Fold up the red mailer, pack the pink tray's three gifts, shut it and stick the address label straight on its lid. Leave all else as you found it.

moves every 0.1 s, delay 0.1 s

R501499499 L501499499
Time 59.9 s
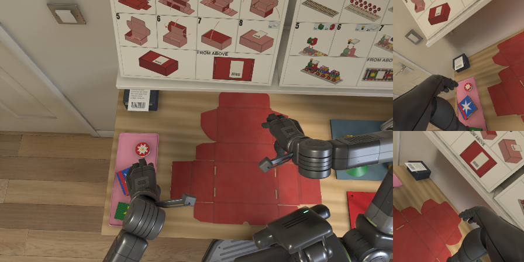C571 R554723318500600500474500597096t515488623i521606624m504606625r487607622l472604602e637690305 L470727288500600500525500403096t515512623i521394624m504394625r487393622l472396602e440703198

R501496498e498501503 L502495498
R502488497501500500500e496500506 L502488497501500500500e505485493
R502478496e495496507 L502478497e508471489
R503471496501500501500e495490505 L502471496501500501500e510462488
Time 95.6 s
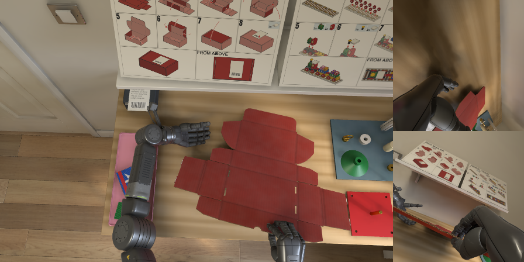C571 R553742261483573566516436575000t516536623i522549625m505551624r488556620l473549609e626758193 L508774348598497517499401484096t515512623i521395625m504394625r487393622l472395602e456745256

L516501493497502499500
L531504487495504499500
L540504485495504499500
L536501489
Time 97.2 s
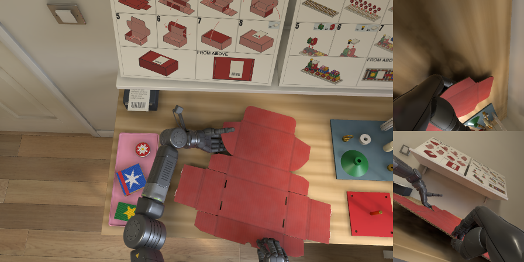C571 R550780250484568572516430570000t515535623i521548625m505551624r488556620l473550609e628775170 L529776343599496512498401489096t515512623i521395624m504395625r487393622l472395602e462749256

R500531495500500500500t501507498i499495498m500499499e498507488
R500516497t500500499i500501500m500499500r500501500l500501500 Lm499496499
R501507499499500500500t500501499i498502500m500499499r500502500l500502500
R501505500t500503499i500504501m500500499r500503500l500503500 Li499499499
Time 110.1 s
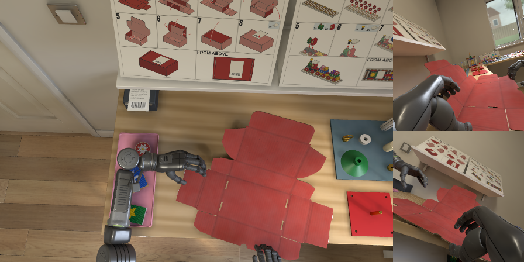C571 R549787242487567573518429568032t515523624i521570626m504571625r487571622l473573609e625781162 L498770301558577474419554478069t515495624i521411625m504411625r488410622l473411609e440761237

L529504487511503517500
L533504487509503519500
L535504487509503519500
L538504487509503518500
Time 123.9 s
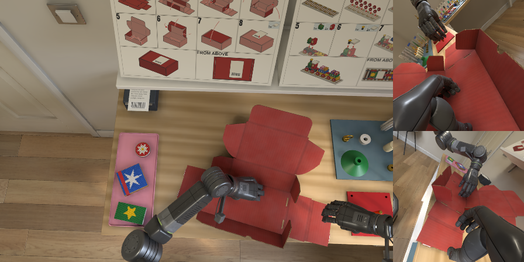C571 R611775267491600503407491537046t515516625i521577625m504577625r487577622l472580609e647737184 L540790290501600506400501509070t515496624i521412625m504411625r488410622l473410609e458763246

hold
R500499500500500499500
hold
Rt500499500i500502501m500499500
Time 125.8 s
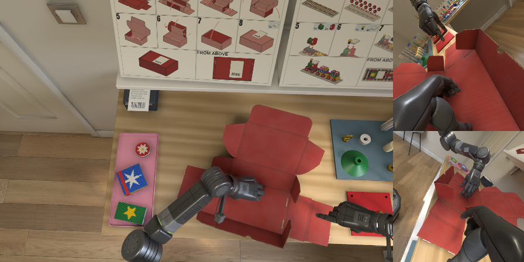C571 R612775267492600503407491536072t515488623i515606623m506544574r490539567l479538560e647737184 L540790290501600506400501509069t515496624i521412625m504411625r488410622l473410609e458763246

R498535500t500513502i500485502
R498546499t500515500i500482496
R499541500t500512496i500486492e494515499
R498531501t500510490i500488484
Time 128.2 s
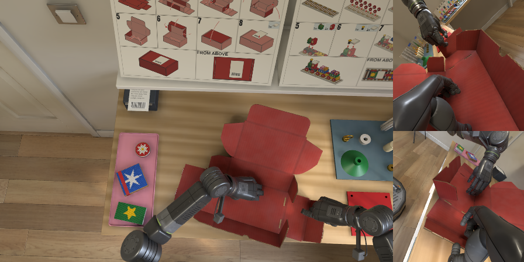C571 R602782269505600498407506536023t516522605i516577608m506544574r490540566l479539560e643737190 L539790290502600506400501508069t514498624i520416625m504411625r488410622l473410609e458763246

R531483490504501508500t500496502
R527484488505503512500t500495502
R522487488506504515500
R516490489507505516500
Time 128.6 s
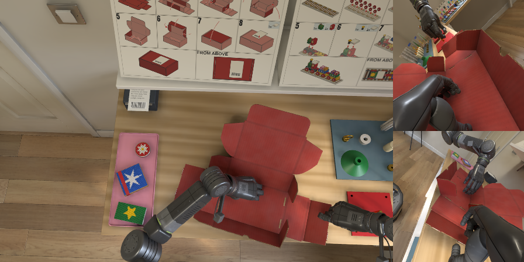C571 R611777266496600503407495538027t516519606i516577608m506544574r490540566l479539560e648737184 L539790290502600506400501508069t514498624i520416625m504411625r488410622l473410609e458763246

R512492490507505516500
R509493491507506516500
R507494492506505515500
R504496495504504510500
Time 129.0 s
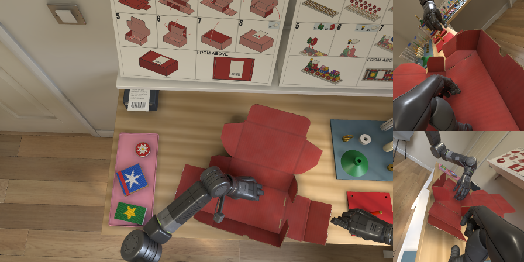C571 R616774263475596513414472542028t516517607i516577608m506544574r490540566l479539560e652743173 L540790290502600506400501508069t514498624i520417625m504411625r488410622l473410609e458763246

hold
hold
hold
hold
Rt501499503i500503505m500500504r500500501
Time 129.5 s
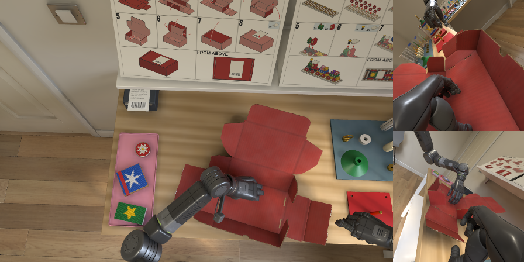C571 R617773262467593518418463544028t516517607i516577608m506544574r490540566l479539560e653745169 L540790290502600506400501508069t514498624i520417625m504411625r488410622l473410609e458763246

Rt504491512i500512514m499503520r500498511l501498505
Rt500482517i502522516m498524542r498512540l501500525
Rt498476513i503524510m498555545r497546553l497524545
Rt498480505i505515503m499552529r497564541l492558539
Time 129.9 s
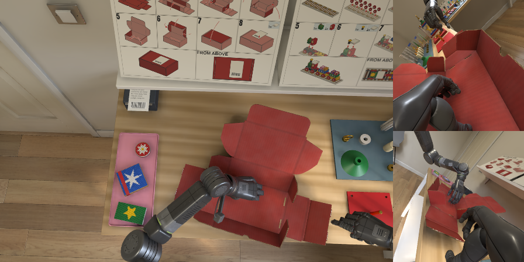C571 R617773262467593518418463544056t518504622i517596624m505554607r489542594l480536576e653745170 L540790290502600506400501508069t514498624i520417625m504411625r488410622l473410609e458763246

Rm500536509r499554515l492562517
Rt499496499i502501500m500518500r501524500l497539499
Rr500510498l500514495
R500500500501500501500t499502500i500495501m500497499r500499499l501488504e501498498
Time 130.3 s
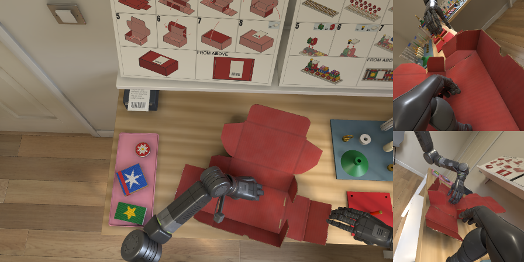C571 R617773262467593518418463544096t516488623i521606624m504604626r488603622l472599605e653745170 L540790290502600506400501508069t514498624i520417625m504411625r488410622l473410609e458763246

R500501498505501505500t500508501i500488501m500489499r500492500l500494503
R500502496510503508500t500512501i500488501m500488500r500488500l500496502
R499504495512504511500t500514501i500489500m500488500r500487500l500497501
R499505496512503513500t500512500i500489500m500487500r500488500l500490501
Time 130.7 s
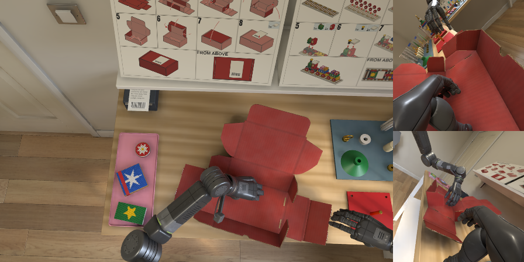C571 R616773261460587528423451542077t515500625i521592626m504592625r487592621l472592608e653749164 L540790290502600506400501508069t514498624i520417625m504411625r488410622l473410609e458763246

R497509497510502515500t500512500i500489500m500488500r500488500l500485501
R495514499508502515500t500511500i500489500m500488500r500488500l500487500
R487523503504500514500t500511500i500489500m500489500r500488500l500495500
R479529507501498512500t500510500i500490500m500495500r500495500l500496500
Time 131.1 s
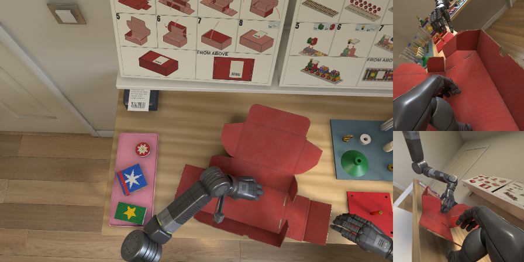C571 R614777261447576538434435537052t515512625i521580626m504579625r488579622l472577609e650756161 L540790290502600506400501508069t514498624i520417625m504411625r488410622l473410609e458763246

R473523509t500508500i500494500m500495500r500495500l500497500e485516512
R473510508499499503500t500504500i500494500m500494500r500494500l500495500e491508509
R479501506t500507500i500494500m500490500r500493500l500495500e496502505
R486500504t500504500i500494500m500495500l500495500
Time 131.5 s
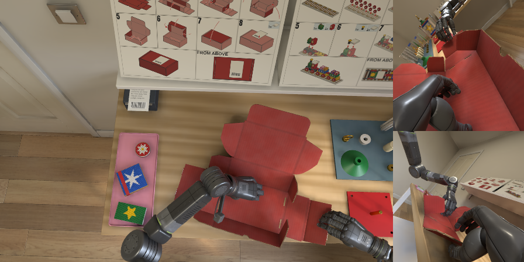C571 R603784264439571536439429536032t515522625i521569626m504569625r488570622l472572609e644763165 L540790290502600506400501508069t514498624i520417625m504411625r488410622l473410609e458763246

R492500503t500505500i500494500m500495500r500495500l500495500
R495500502t500505500i500494500m500495500r500495500l500495500
R497500501500499499500t500502500i500494500r500495500l500495500
R498500500499499498500t500499500i500494500m500495500r500495500l501495500
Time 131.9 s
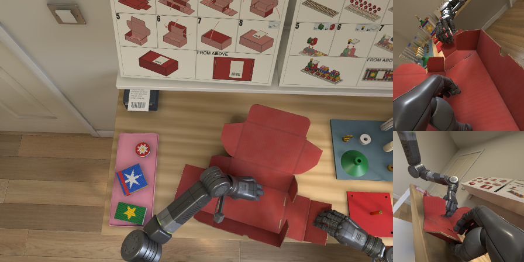C571 R601784265439571536439429536021t515527625i521563626m504563625r488565622l472567609e643763165 L540790290502600506400501508069t514498624i520417625m504411625r488410622l473410609e458763246

R499500501498498497500i500494500m500495500r500495500l501495500
R499500501498498497500i500494500m500495500r500495500l500495500
R499499501498498496500i500493500m500495500r500495500l500495500
R498498501497497494500i500494500m500495500r500495500l500495500
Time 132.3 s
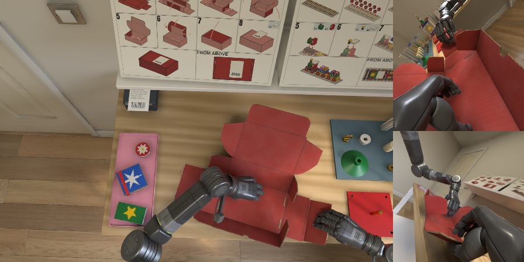C571 R601784265441574533436432536017t515525625i521556626m504557625r488559622l472560609e644762167 L540790290502600506400501508069t514498624i520417625m504411625r488410622l473410609e458763246

R495493502497495490500m500495500r500495500l500495500
R492487503497493485500t500506499i500496499m500499500r500493500l500494500
R490482504497492482500t500511498i500495498m500500499r500492500l500493500
R489479504496493481500t501515497i500494498m500499499r500494500
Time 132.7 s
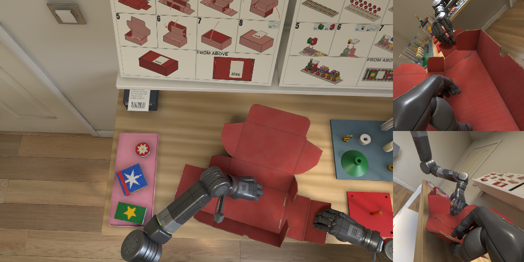C571 R599781265453585525422447533008t515528624i521548625m504553625r487550622l472552609e646755172 L540790290502600506400501508069t514498624i520417625m504411625r488410622l473410609e458763246

R486478504496495481500t501515496i500494497m500498498
R485479504496497481500r501497499e505469520
R483479505497498480500t501512496i499494497m500497499r501496498
R481480505497499480500
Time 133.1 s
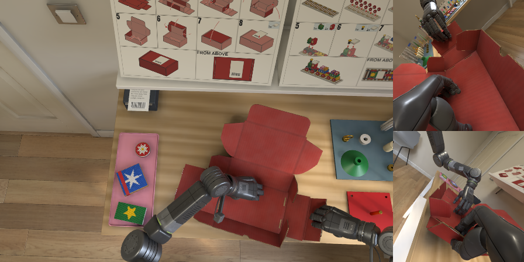C571 R594774267472594519411467531001t516533623i521547624m504551623r487548622l472549609e648746178 L540790290502600506400501508069t514498624i520417625m504411625r488410622l473410609e458763246

R478480506497500480500t500511497i499493497
R476483507497501480500i499492497
R473485508496501481500m500499500
R470488509495501481500t501512497
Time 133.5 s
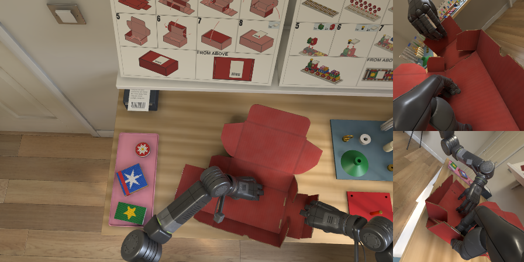C571 R586767269502599514405497532000t516533624i521547624m504549623r487548622l472549609e644732191 L540790290502600506400501508069t514498624i520417625m504411625r488410622l473410609e458763246

R468491510494500481500
R470493509495500483500t500510497i500495498r501497499e469473534
Rt500503499i500499499r500499500
R497499501500500499500t500500499i500501500m500501500r500501500
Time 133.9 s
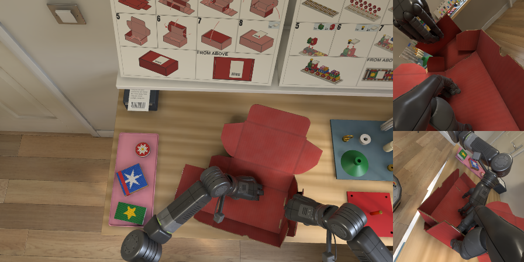C571 R576764272523597507407520531000t516533624i521546624m504549624r488548623l472550609e634723203 L539790290502600506400501509069t514498624i520416625m504411625r488410622l473410609e458763246

R510501497502500506500t500499500i500502500m500502500l500501500
R515501496503500510500t500499500i500502500m500503500r500502500l499502500
R517501495504500511500t500498500i500503500m500503500r500503500l500503500
R515501495503500511500i500503500m500503500r500503500l500503500
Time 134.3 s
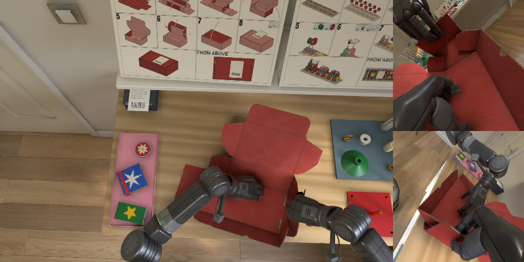C571 R579765271515598510406511532004t516530624i521548624m504551623r487550622l472551609e637725200 L540790290502600506400501508069t514498624i520417625m504411625r488410622l473410609e458763246

R511496496502501508500t500492500i500513501m500512501r500510500l500510500
R507488498501502506500t500497500i500511501m500508501r500511500
R503473500499505504500t500492500i500514501m500511501r500514500l500511500
R501463500497509503500t499488500i500514501m500512501r500514499l499513500
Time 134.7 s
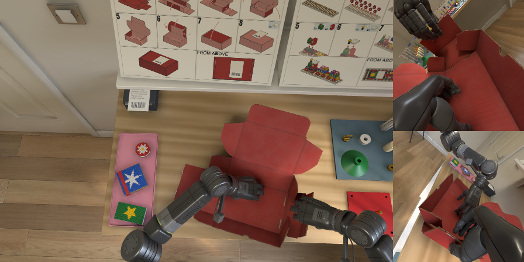C571 R582762270505599512406500533021t515524624i521559625m504561624r487560622l472561609e642729194 L540790290502600506400501508069t514498624i520417625m504411625r488410622l473410609e458763246

R496471498495514503500t499481499i500517500m500517501r500516499l500517500
R492488496494517503500t500482500i500518500m500518501r500518499l498519500
R490501494495519504500t500485500i500518500m500518500r500518500l500519499e505496496
R488504492496519505500t500494500l501513499
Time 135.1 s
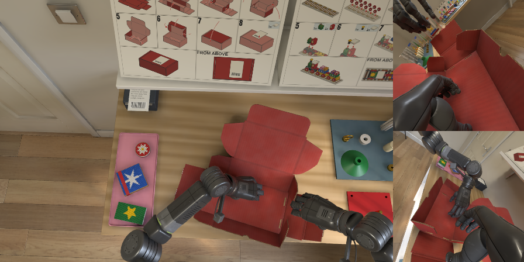C571 R580754269502600505414499550060t515505624i521580625m504580626r487580621l471582610e643724194 L540790290502600506400501508069t514498624i520417625m504411625r488410622l473410609e458763246

R486505490496519505500t500499500
R484505490496519505500t500503500r500502500
R484506489496519505500t500503500
R483507489496519505500
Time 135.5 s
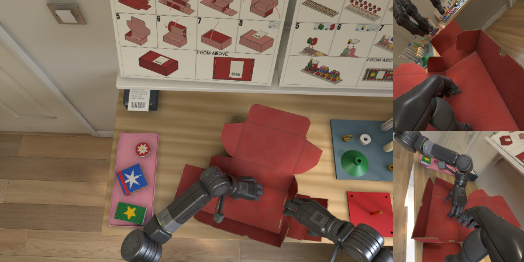C571 R575756265497600500429497571072t515502624i521589626m504589625r487589622l472591608e644724193 L540790290502600506400501508069t514498624i520417625m504411625r488410622l473410609e458763246

R483508488496519505500
R482508488497519505500
R482509488497519505500
R481511488496520504500
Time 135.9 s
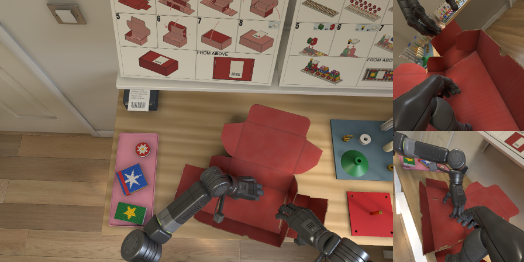C571 R567759260489599498453497588070t515504624i521589626m504589625r487589622l472591609e645726192 L540790290502600506400501508069t514498624i520417625m504411625r488410622l473410609e458763246

R481514487496520504500
R481518487497519505500e493510505
R483527488497517505500
R485537491498514504500
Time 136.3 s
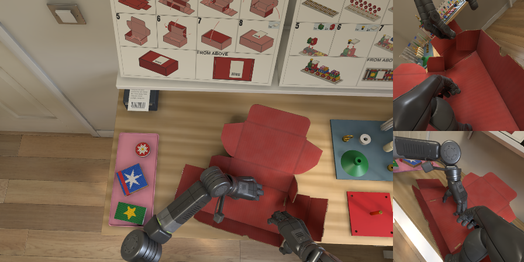C571 R560765256483599497474499596070t515504624i521589626m504589625r487589622l472591609e643729194 L540790290502600506400501508069t514498624i520417625m504411625r488410622l473410609e458763246

R491548496498509502500
R498551502
R504537514496501499500
R508516524492500498500e490496512
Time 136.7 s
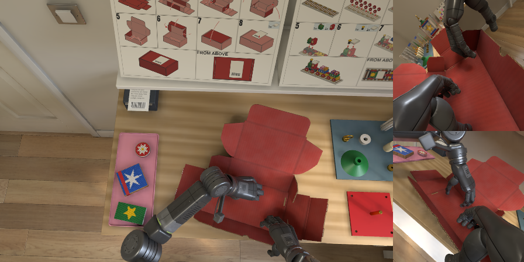C571 R557782255480598496484501599070t515504624i521589626m504589625r487589622l472591609e639739193 L540790290502600506400501508069t514498624i520417625m504411625r488410622l473410609e458763246

R508501529487500498500e485483521
R507499527485500498500e482483522
R505502522487500498500t500502500e482490519
R504506517491500498500t500503501e485496514
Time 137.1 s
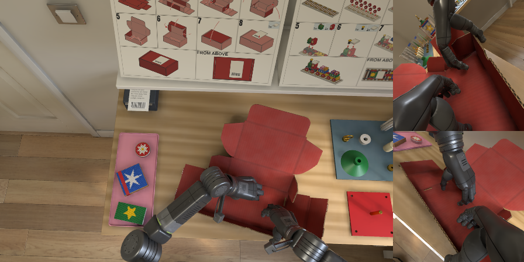C571 R559784265483596480484518597072t515502624i521589626m504589625r487589622l472591609e634736199 L540790290502600506400501508069t514498624i520416625m504411625r488410622l473410609e458763246

R503512510495500499500e490502507
R503516505
R502513501t499504500
Rt498505501r500499500l500499500
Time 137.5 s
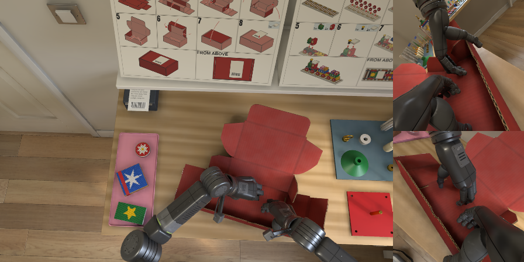C571 R560787268484595475484523596074t517499624i521589626m504588625r487589621l472591609e630736203 L539790290502600506400501508068t514497624i520416625m504411625r488410622l473410609e458763246

Rt498509501i500498500m500499500r500495500l500495501
Rt498513501i500495500m500498500
hold
Rt498511501i500498500m500499501 L501505498
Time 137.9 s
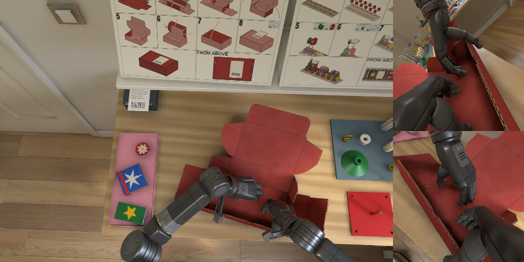C571 R560788268485596475485522596069t517502624i521585626m504587624r488584621l473587609e630736203 L539790290502600506400501508068t513497624i519416625m504411625r488410622l473410609e458763246

R503508501t498507501i500501500 L501496498
Rt498505501i500503500m500500501 L501481498
Rt498504501 L501462500
Rt498504501i500502500m499501501 L501449501t500501500
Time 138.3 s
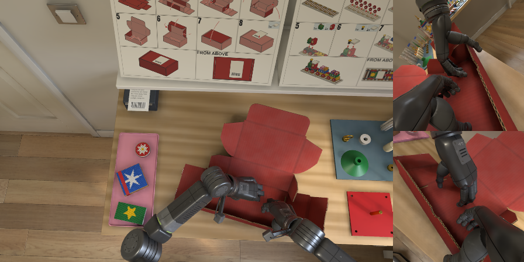C571 R560788268485596476485522596071t517501624i521586626m505587624r488584621l473586609e630736203 L539786290501600505400500509069t515495624i521411626m504411625r488410622l473410609e458763247

Rt498504501 L501447500
Ri500501500 L496454501498497500500
Rt498508501i500499500m500500501 L487469502496490500500
Rt499513501i500497500m500499501 L479483504494484499500
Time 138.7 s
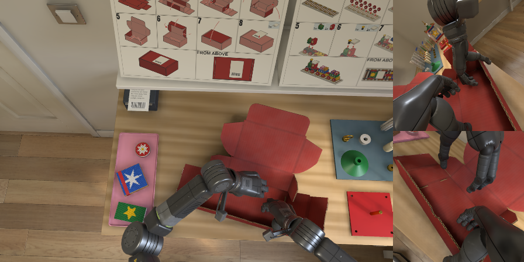C571 R560788268485596476485522596074t517498624i521588626m504587624r488584621l473586609e630736203 L539768290501600504400501506069t515496624i521411625m504411625r488410621l473410609e460755252

Rt499515501i500496500 L476491505494482498500
Rt498513501 L476495505493481498500
Rt498508501i500501500 L477496505493481499500
Rt498502500m499501501 L477497505494481499500
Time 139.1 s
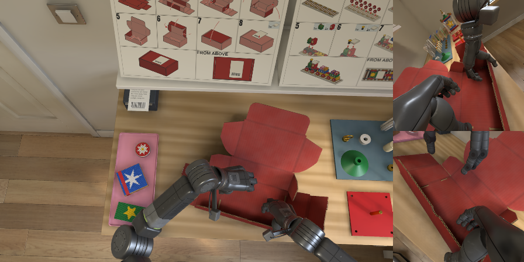C571 R560788269485596476485522596064t517506625i521584626m505586624r488584621l473586609e630736203 L529764291503600496402502482069t515496624i521411625m504411625r488410622l473410609e453754250

Rt498500500i500503500 L477497505494482499500
Rt498500500 L477498505494482498500
Rt499500500i500502500 L478498505494482498500
Rm500503501 L478499505494481498500
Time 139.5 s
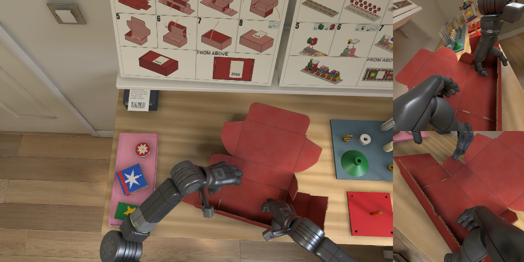C571 R560788269485596476485522596068t516503624i521587626m504585624r487583621l473586609e630736203 L519763294508599489410502456069t515496624i521411625m504411625r488410622l473410609e443754245

Rt499501500 L478499505493481498500
Rt499501500i500501500 L478501508494481498500
L480505511495482497500
L482512516495482497500
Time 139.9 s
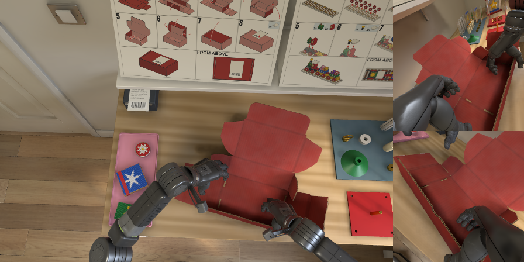C571 R560788269485596476485522596069t516502624i521588626m505585624r488583621l473586609e630736203 L512763296514598484423500437069t515496624i521411625m504411625r488410622l473410609e438753242

L484518521495482496500
Rt499501501 L486524525496481495500
L488527528497481494500
Rt499501500 L489530530497482494500
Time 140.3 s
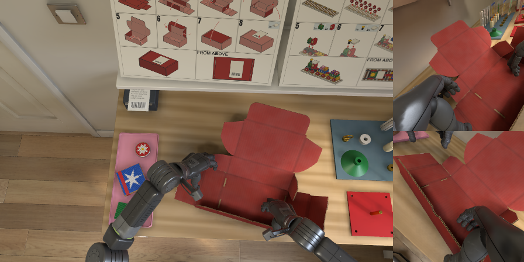C571 R560788269485596476485522596071t516501624i521588626m505585624r488583621l473586609e630736203 L506772306526595483443500418069t515496624i521411625m504411625r488410622l473410609e435756238

Rt499504500 L490532532497482494500
Rt499509500i500497500m499501501 L491534533497482494500
Rt499510500 L492535534497481494500
Rt499506500i500498500 L500528525498485495500
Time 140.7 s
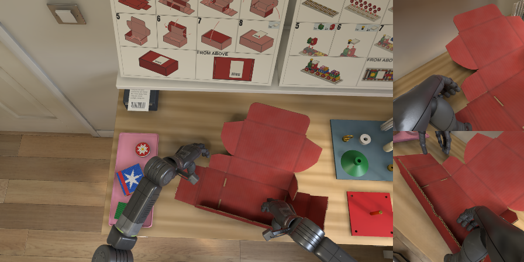C571 R560788269485596476485522596067t517504624i521587626m505585624r488583621l473586609e630736203 L502783317536592485461500408069t515496624i521411625m504411625r488410622l473410609e438760237

Rt498502501i500501500m500502502 L513515508
Rt498500501 L524504492
Rt498500501i500502500 L529501484
Rt499501500m499503501 L523501477501500503500
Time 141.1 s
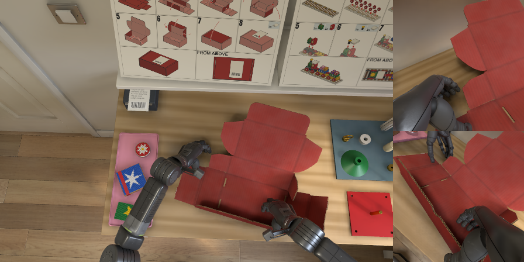C571 R560788269485596476485522596068t516503625i521587626m505586624r488583621l473586609e630736203 L507789320541590488471501404070t515496624i521411625m504411625r488410621l473410609e443764236

Rt499501500 L512501468502500508500
Rt499502500 L505496461503500513500
L506488459504500516500
Rt499502500i500501500 L516485463504501516500t501499500r500505500l500502500
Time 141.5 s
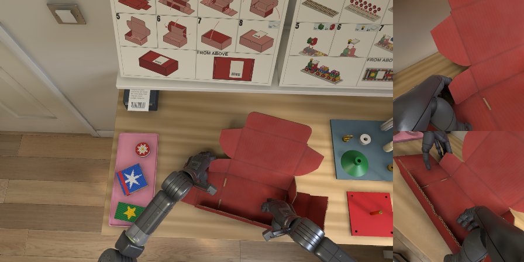C571 R560788269485596476485522596070t516502624i521588626m504585624r487583621l473586609e630736203 L511788308530595492472501404070t515496624i521410625m504411625r488410621l473410609e440766233

L528487470504501515500t501492500i500504500m500502500r500506500l500504500
Rt499501500 L537493478503501510500t501484500i500508500m500504500
L541500485504501505500t501473497i500514499m500508499r500501500l499499499
L540508493504501501500t501476496i500515499m500510499r500502500l499499499
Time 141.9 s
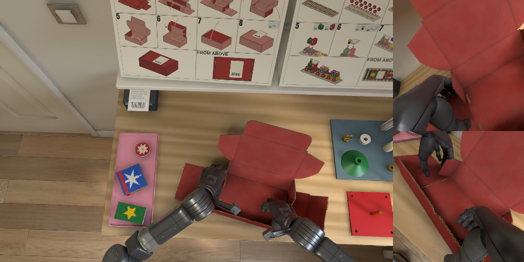C571 R560788269485596476484522596070t516502624i521589626m504585624r487583621l473586609e630736203 L523785297514599498472502404049t516481624i520418625m504415625r488415621l474417611e447767236

L538514501505501499500t499508500i501500500m500503500r500502500l499499499
L523510505t499512502i501499501m500502501r500505500l499497498
L497496501500500500500m500503501r500506500l499505499
L475485502497500501500
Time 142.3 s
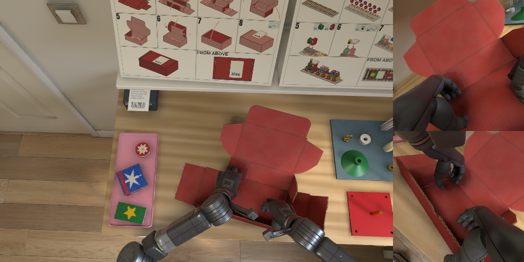C571 R560788269485596476484522596070t516502624i521589626m504585624r487583621l473586609e630736203 L532789298515599502471506404046t515482624i521422625m504420625r488419621l474419611e454771237

L464485506495500501500l499502498
L460492508496497501500
L454500502497491501500
L461504496499490501500
